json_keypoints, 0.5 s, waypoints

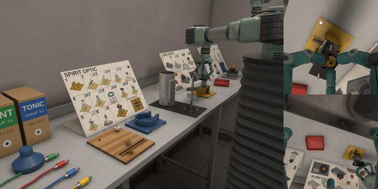R 394 -383 371, 0 0 -100, 0 100 0, 142, tips 0 -82 147, 71 41 147, -71 41 147. L 521 -59 131, 0 0 -100, 30 95 0, 24, tips 0 20 132, 17 -10 132, -18 -10 132. Base. Camera -298 1084 458, 75 -58 -32, -61 -79 -1
{"right": {"points": [393.8, -382.9, 491.1, 393.7, -463.6, 370.9, 393.8, -301.5, 371.4], "thumb": [0.0, -81.8, 146.7], "index": [70.7, 40.8, 146.7], "middle": [-70.7, 40.8, 146.7]}, "left": {"points": [521.1, -58.9, 251.4, 527.8, -38.2, 131.4, 514.6, -80.0, 131.4], "thumb": [0.0, 19.9, 132.3], "index": [17.1, -9.8, 132.3], "middle": [-17.6, -9.6, 132.4]}, "base": [0.0, 0.0, 0.000]}

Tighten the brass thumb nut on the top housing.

{"right": {"points": [393.7, -383.4, 490.8, 393.7, -464.3, 370.6, 393.8, -302.2, 370.9]}, "left": {"points": [522.0, -59.5, 252.2, 512.3, -39.7, 132.2, 531.8, -78.9, 132.2], "thumb": [0.0, 19.3, 132.3], "index": [16.7, -9.1, 132.3], "middle": [-17.7, -9.6, 132.3]}, "base": [-0.1, -0.1, 0.001]}
